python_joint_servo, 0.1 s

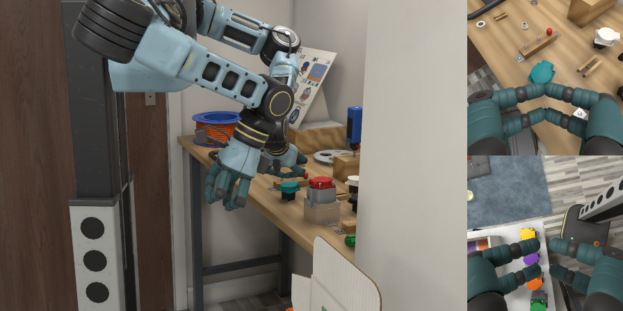R joints 40 97 -70 134 -95 89 116, 202 -374 195, -43 -10 -90, -23 97 0, 9, tips 19 -13 109, 19 12 109, -19 13 109, -19 -13 109. L joints 72 10 -122 99 -120 105 86, 348 152 98, 19 68 -71, 96 -27 0, 0, tips 19 6 109, 19 -7 108, -19 -6 109, -19 7 109. Torso joints 828. Base. Camera 293 -1351 575, -6 96 -28, 100 6 -1
right.servo_j([0.699, 1.699, -1.214, 2.338, -1.662, 1.545, 2.017])
right.gripper.move(0.009)
right.move_thumb(0.019, -0.013, 0.109)
right.move_index(0.019, 0.012, 0.109)
right.move_middle(-0.019, 0.013, 0.109)
right.move_ring(-0.019, -0.013, 0.109)
left.servo_j([1.258, 0.180, -2.130, 1.722, -2.099, 1.827, 1.493])
left.gripper.move(0.000)
left.move_thumb(0.019, 0.006, 0.109)
left.move_index(0.019, -0.007, 0.108)
left.move_middle(-0.019, -0.006, 0.109)
left.move_ring(-0.019, 0.007, 0.109)
torso.move(0.828)
base.move(0.000, 0.000, 0.000)

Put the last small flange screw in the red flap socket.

right.move_index(0.019, 0.013, 0.109)
left.servo_j([1.304, 0.336, -1.939, 1.781, -1.957, 1.753, 1.534])
left.move_thumb(0.019, 0.005, 0.109)
left.move_index(0.019, -0.006, 0.107)
left.move_middle(-0.019, -0.004, 0.107)
left.move_ring(-0.019, 0.004, 0.107)
